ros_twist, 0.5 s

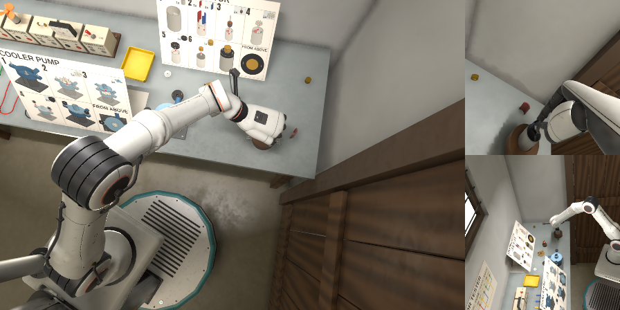R 678 -216 118, 8 -19 -98, 27 -94 20, 0, tips 22 57 176, 23 75 178, 9 64 89, -14 61 79, -31 59 72. Camera 349 -258 1114, 18 11 -98, 53 -85 1

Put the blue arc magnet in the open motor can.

twist: {linear: {x: -0.001, y: 0.000, z: -0.015}, angular: {x: 0.02, y: 0.02, z: 0.00}}
gripper: {position: 0.000}
thumb: {thumb_x: 0.000, thumb_y: 0.000, thumb_z: 0.000}
index: {index_x: 0.000, index_y: 0.000, index_z: 0.000}
middle: {middle_x: 0.000, middle_y: 0.000, middle_z: 0.000}
ring: {ring_x: 0.000, ring_y: 0.000, ring_z: 0.000}
little: {little_x: 0.000, little_y: 0.000, little_z: 0.000}
